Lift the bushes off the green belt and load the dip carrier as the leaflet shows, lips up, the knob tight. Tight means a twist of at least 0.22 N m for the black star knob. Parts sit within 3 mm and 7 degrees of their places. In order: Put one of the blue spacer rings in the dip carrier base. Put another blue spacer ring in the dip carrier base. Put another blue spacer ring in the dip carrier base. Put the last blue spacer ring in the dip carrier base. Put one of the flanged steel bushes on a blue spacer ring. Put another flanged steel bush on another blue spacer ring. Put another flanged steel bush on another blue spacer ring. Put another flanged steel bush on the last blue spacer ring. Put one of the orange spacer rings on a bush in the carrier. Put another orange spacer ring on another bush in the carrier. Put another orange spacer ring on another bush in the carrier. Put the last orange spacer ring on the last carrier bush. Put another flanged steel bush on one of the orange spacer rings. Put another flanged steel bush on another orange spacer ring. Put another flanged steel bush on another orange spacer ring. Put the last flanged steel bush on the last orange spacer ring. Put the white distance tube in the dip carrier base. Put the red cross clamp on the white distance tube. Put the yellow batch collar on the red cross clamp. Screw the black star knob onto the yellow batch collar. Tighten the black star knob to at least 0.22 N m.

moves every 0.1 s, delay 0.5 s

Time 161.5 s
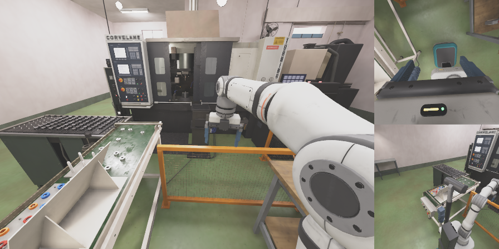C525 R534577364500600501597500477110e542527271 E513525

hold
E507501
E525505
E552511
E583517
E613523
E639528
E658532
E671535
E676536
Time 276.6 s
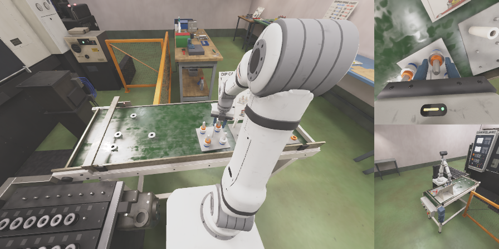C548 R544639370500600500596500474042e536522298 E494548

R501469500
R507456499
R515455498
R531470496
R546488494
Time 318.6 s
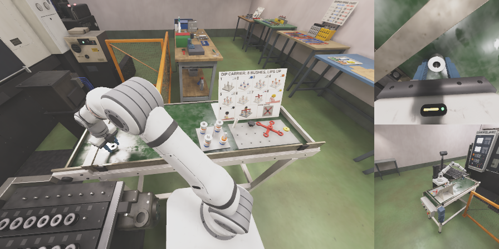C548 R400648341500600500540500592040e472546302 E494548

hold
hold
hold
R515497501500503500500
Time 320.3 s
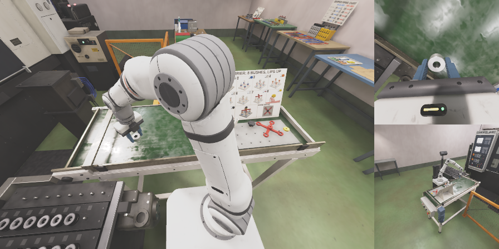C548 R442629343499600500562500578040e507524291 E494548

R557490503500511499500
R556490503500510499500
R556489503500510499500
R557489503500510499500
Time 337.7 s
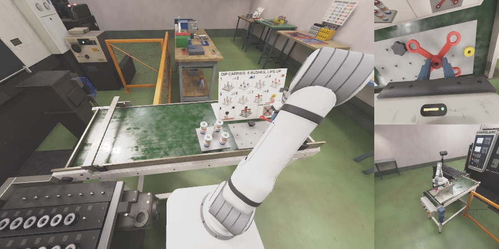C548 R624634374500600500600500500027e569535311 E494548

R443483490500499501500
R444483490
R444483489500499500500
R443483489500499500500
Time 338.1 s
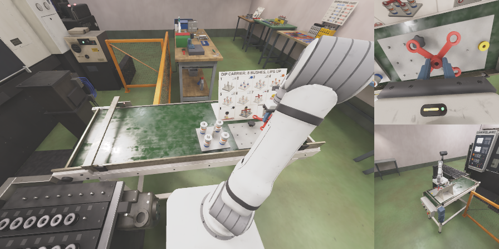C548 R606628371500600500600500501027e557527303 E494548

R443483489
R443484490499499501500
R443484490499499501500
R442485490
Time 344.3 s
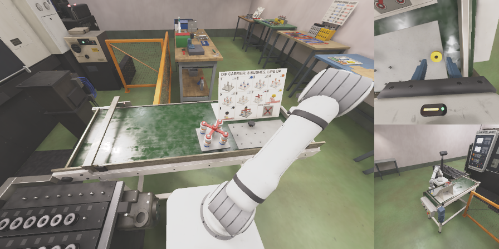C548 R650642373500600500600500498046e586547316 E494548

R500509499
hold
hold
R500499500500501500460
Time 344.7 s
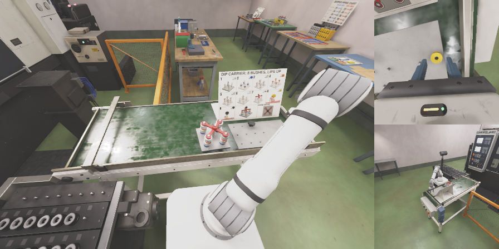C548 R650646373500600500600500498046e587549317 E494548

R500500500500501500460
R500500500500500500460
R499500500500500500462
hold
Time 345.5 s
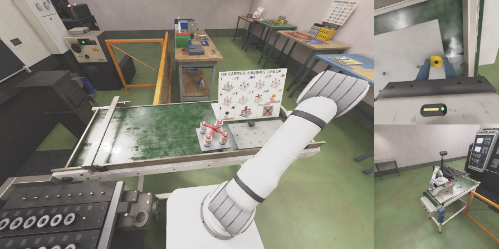C548 R650649373500600500600500498031e588550317 E494548

R500467500
R500468500
R500479500
hold
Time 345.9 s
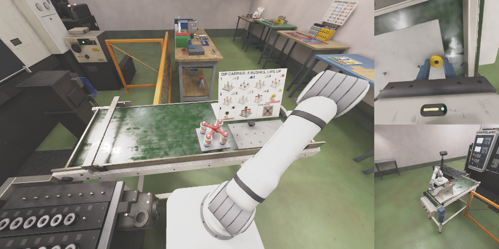C548 R650647373500600500600500497031e587549317 E494548

R500500500
hold
hold
R486497498
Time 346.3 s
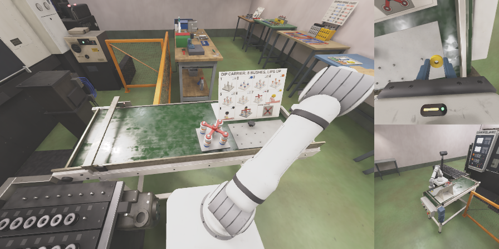C548 R650635373500600500600500497031e585545315 E494548

R470494496
R455489494500499500500
R449488493
R447489493
R446489492
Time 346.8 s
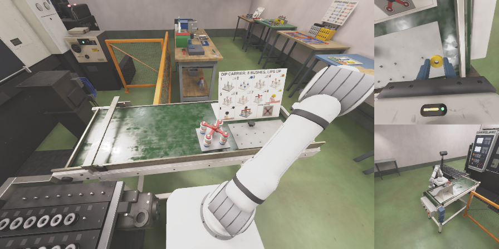C548 R650635373500600500600500497031e584545314 E494548

R445488492
R445488492
R446488493
R446488493
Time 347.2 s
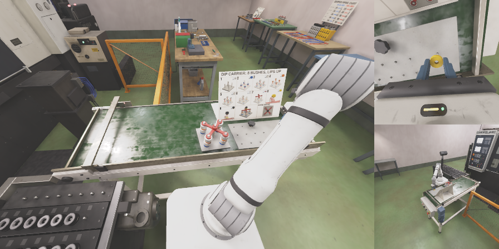C548 R632632370500600500600500498031e571534309 E494548

R446488493
R445489493
R446489493500499500500
R446489493
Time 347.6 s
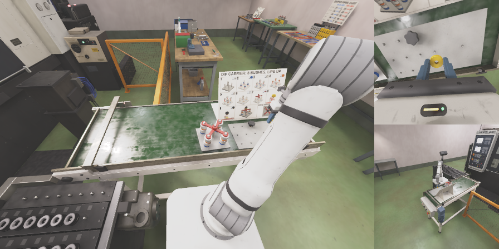C548 R610627367500600500600500498031e557526301 E494548

R446488493
R446488493
R446488493
R446488493
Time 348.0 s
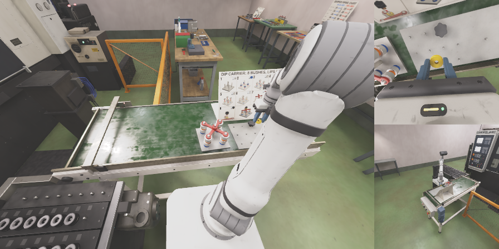C548 R588623365500600500600500498031e545521292 E494548

R446489493
R447489493
R453493494499499501500
R461497496
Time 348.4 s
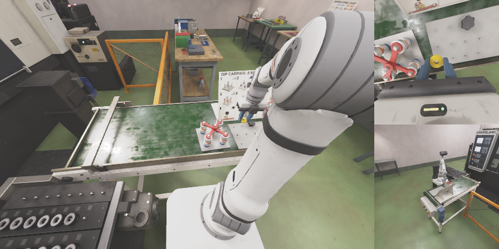C548 R566618362501600500600499499031e537519281 E494548

R475503498
R487506499
R495507499
R498507500
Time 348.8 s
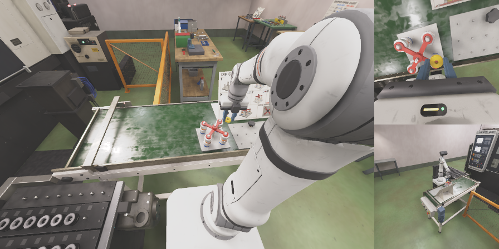C548 R544614359501600500600499499031e533518274 E494548

hold
R500502500
R500500500
hold
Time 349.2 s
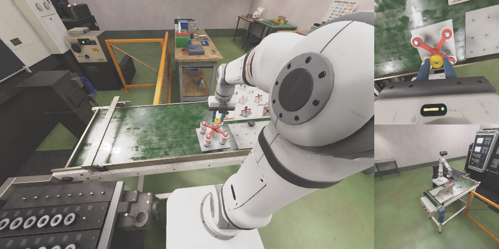C548 R535615357500600500600500500031e533518273 E494548

hold
R500507500
R500513500
R500518500
R500517500501500500515
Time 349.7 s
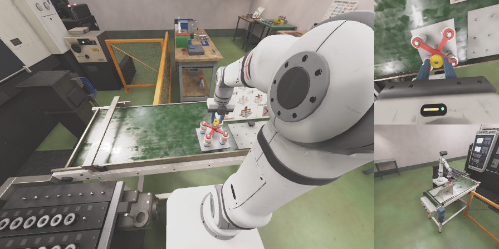C548 R535617358500600500600500500031e533518274 E494548

R500512500
hold
hold
hold
hold
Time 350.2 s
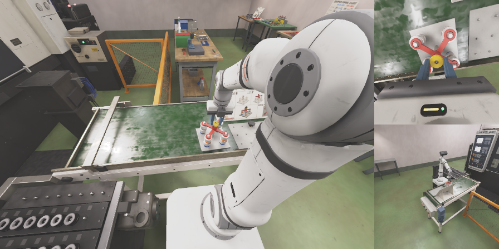C548 R535621358500600499600500500031e533518276 E494548

hold
hold
R503486501500499500505
R508474503500496500500
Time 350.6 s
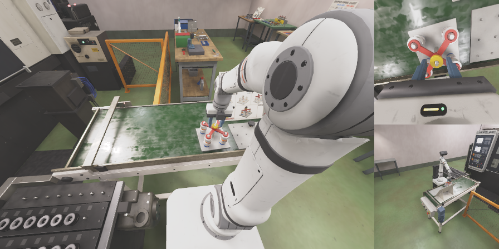C548 R535624358500600500600500500046e533518278 E494548

R519474506500490500500
R529486510500485500500
R535498514499482500500
R536505514499481500500
R536509513500481500500
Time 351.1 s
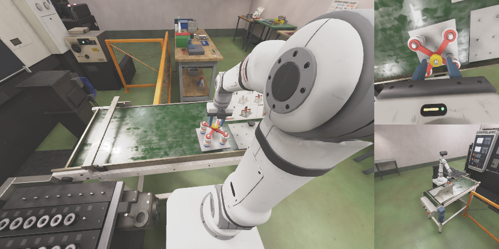C548 R536619358500600500600500502047e533518275 E494548

R536512513500481500500
R536513513500481499500
R536514514500481499500
R536513514501481500500
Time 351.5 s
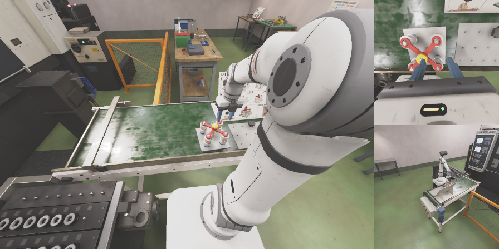C548 R549616363499600500597501525051e535518280 E494548

R536513513501481500500
R536513513500481500500
R536513513500481499500
R536513514500481499500
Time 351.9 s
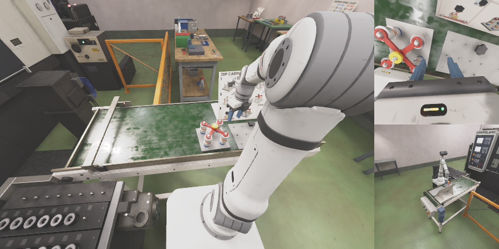C548 R564622368500600500587500550051e539520290 E494548

R536513513501481500500
R535514513500481500500
R534515512500482500500
R527516510500485499500
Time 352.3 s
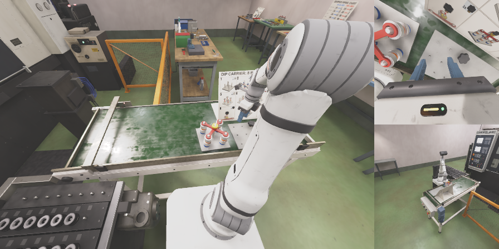C548 R578627374499600500570501571051e546523299 E494548

R520516507501490499500
R510511504501495499500
hold
R500500500500500500500
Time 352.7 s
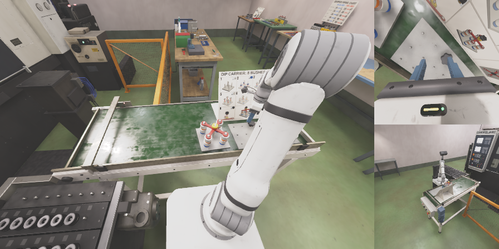C548 R593633379499600499549501587051e554528308 E494548

hold
hold
R501511500
R501521500500501500500
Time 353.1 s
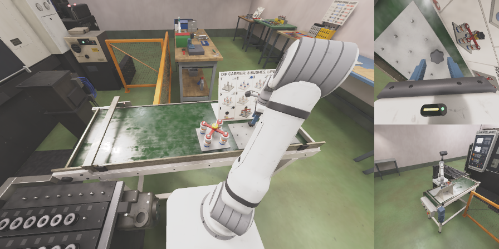C548 R598637381500600500540500591051e558531312 E494548

R501525500
R500520501
R500512500
hold
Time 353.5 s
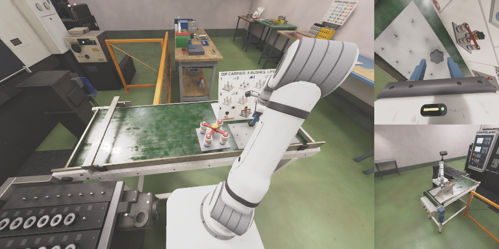C548 R598638381500600500541500591051e558531313 E494548

hold
R499499499500500500460
R499499500500500500460
R500500500500500500460
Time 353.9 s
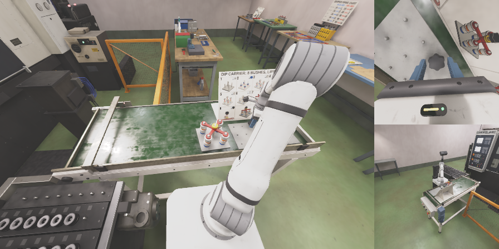C548 R598647381500600500541500591051e560534316 E494548

R500500500500500500461
hold
hold
R500498500
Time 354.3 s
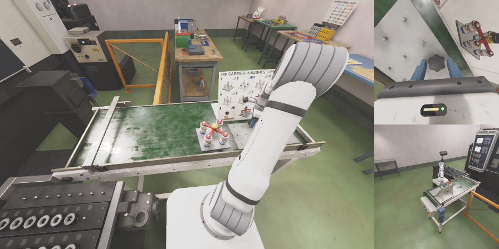C548 R598647381500600500541500591038e560534316 E494548

R500487500
R501474500
R501466500
R500467500
R500479500
hold
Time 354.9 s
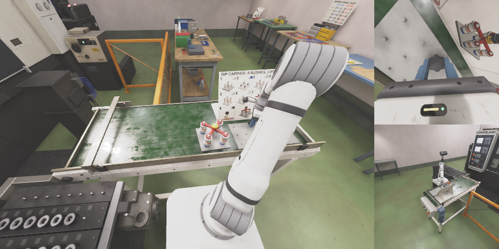C548 R598646381500600500541500591034e560533315 E494548

R500499500
hold
hold
R487495495500495500500
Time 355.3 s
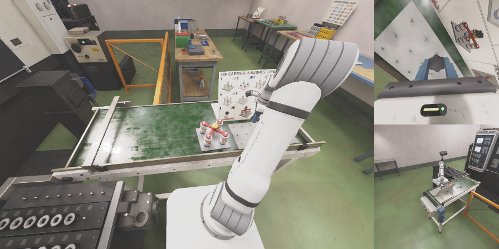C548 R598634381500600500541500591034e557530311 E494548

R474490490500490500500
R461485485500485500500
R456483483500482500500
R453483483500481500500
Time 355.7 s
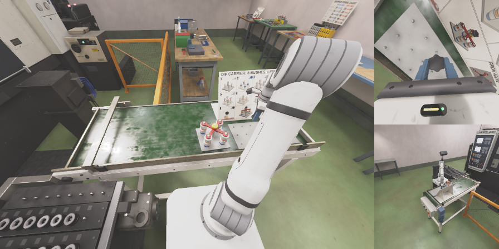C548 R598633381500600500541500591034e557530311 E494548

R452482482500481501500
R452482481499480501500
R452482482499480501500
R452482482500481500500
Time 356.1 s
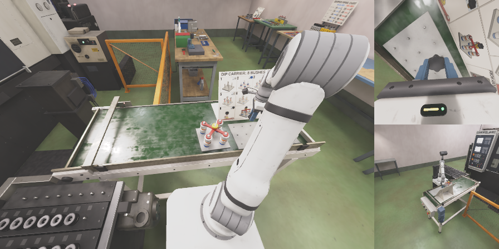C548 R587629377500600500527500596034e549525303 E494548

R452482482500481501500
R452482482500481501500
R453482483500481501500
R457486485499483500500
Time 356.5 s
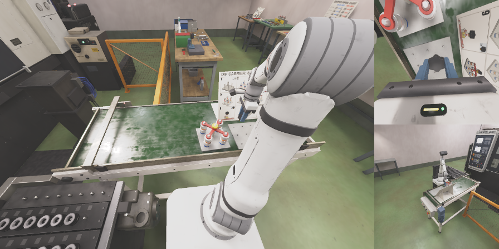C548 R568622370500600500500500600034e539520290 E494548

R464491487499485501500
R477499492500490501500
R487504496500495501500
R494507498500498500500
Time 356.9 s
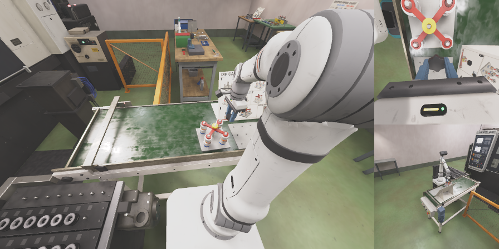C548 R548615363500600500473500596034e534518277 E494548

R497507499
R499505500
hold
R500500500
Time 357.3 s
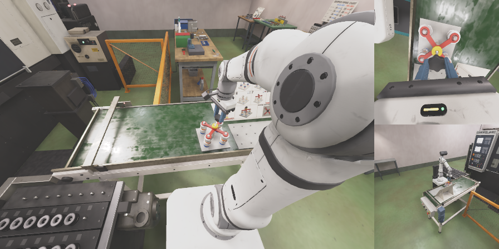C548 R536612358500600500456500590034e533518272 E494548

hold
hold
R500503501
R500506501
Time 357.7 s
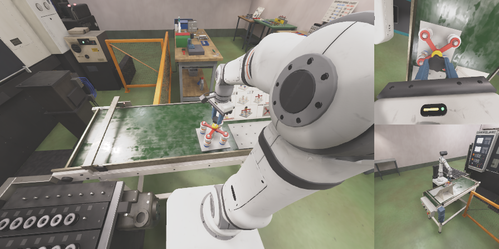C548 R535615358500600500455500589034e533518273 E494548

R500509501
R501508500
R501507500
R500506500
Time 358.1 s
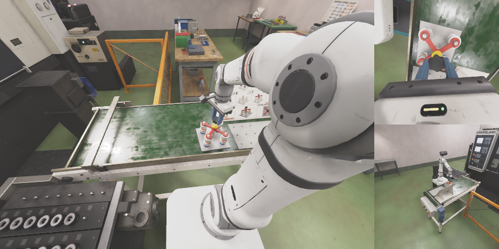C548 R535615358500600500455500590034e533518273 E494548

hold
R499503500
hold
hold
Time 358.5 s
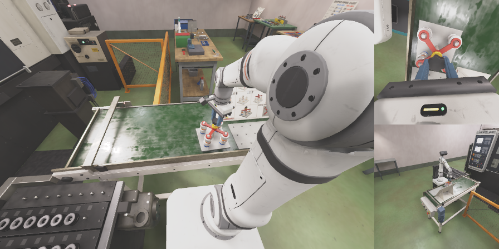C548 R535618358500600500455500590034e533518275 E494548

R499502500500517500500
R499501501500536500500
R499501501500551500500
R499500501500557500500
R499501501501560500500
R499501501501561500500
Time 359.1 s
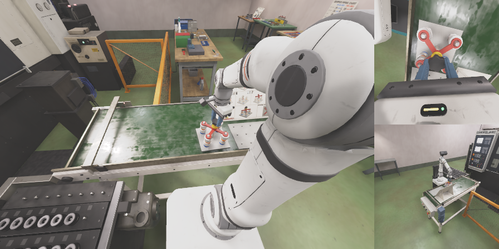C548 R535618358500600500455500590034e533518275 E494548

R499501502500562500500
R499500502500562499500
R499501502500562499500
R499501502500561499500
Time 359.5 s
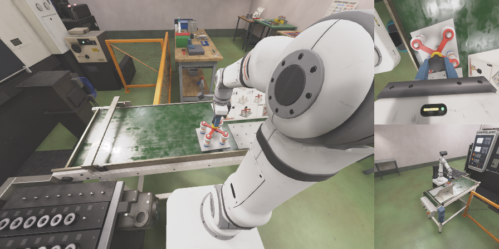C548 R535618358500600500525500597034e533518275 E494548

R500501502500561499500
R500501502500561499500
R500501502500562499500
R500501502500562499500
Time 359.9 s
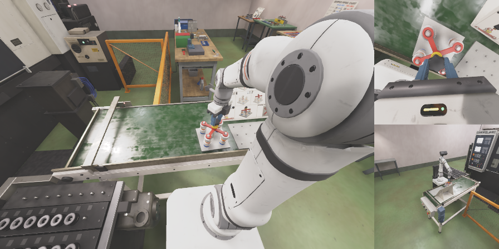C548 R535618358500600500589500545034e533518276 E494548

R500501502500562499500
R501501502500561499500
R501500501500561499500
R501501501500561499500
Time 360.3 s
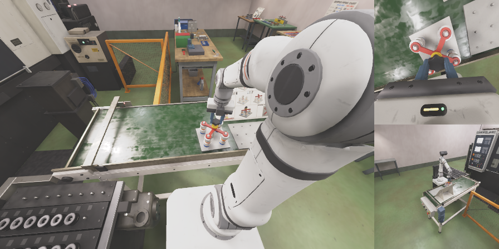C548 R535618358499600500593500463034e533518276 E494548

R501501501500562499500
R501501501500562499500
R501501501499562499500
R501501500499559499500
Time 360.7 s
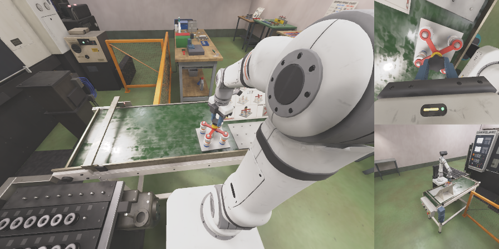C548 R535618358499600500533500406034e533518276 E494548

R500500500499549499500
R500501500499537499514
R501501500500521499500
hold
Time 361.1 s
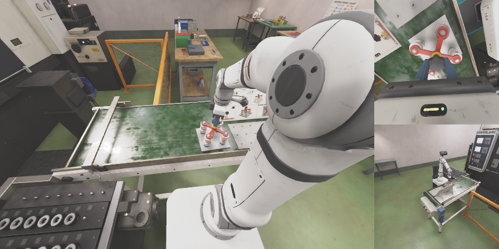C548 R535619358499600501451500413034e533518275 E494548

R500500500
hold
hold
R500500500499497500500
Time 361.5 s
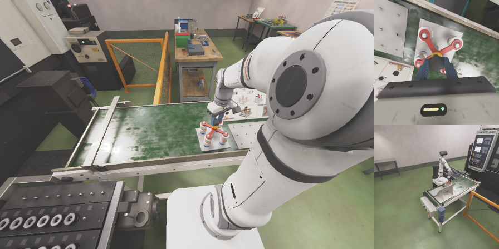C548 R535619358499600500409500458034e533518275 E494548

R500500501499482500500
R499500502500465500500
R499500501500451501500
R500500500500443501500
